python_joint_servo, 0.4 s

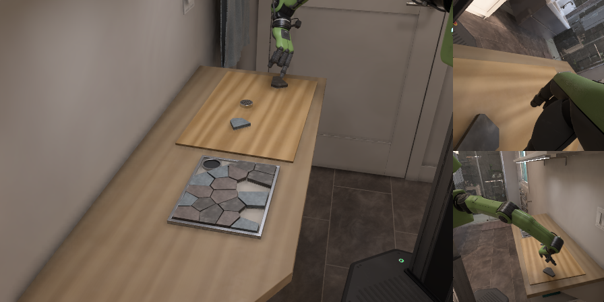R joints -61 93 52 75 11, 281 -602 78, 38 -1 -92, 9 100 3, 65, tips 15 -8 124, 15 100 125, 7 44 74, -10 40 66. Torso joints 748. Base. Camera 1063 792 732, -33 -78 -53, -92 39 1
arm.servo_j([-1.063, 1.629, 0.906, 1.303, 0.196])
arm.gripper.move(0.065)
arm.move_thumb(0.015, -0.008, 0.124)
arm.move_index(0.015, 0.100, 0.125)
arm.move_middle(0.007, 0.044, 0.074)
arm.move_ring(-0.010, 0.040, 0.066)
torso.move(0.748)
base.move(0.000, 0.000, 0.000)

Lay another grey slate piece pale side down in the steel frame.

arm.servo_j([-1.040, 1.541, 0.823, 1.310, 0.194])
arm.move_index(0.015, 0.101, 0.125)
